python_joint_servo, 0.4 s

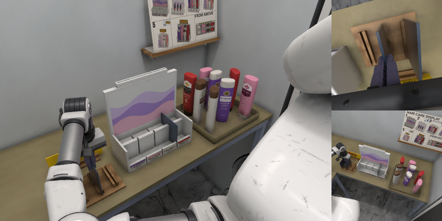R joints -65 98 82 102 81 96 154, 729 119 111, 1 0 -100, 20 98 0, 3. Torso joints 605. Base. Camera 181 352 701, 56 -61 -57, -74 -68 0
arm.servo_j([-1.138, 1.707, 1.430, 1.773, 1.415, 1.667, 2.685])
arm.gripper.move(0.003)
torso.move(0.605)
base.move(0.000, 0.000, 0.000)

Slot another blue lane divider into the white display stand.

arm.servo_j([-1.126, 1.771, 1.355, 1.722, 1.332, 1.734, 2.698])
arm.gripper.move(0.004)
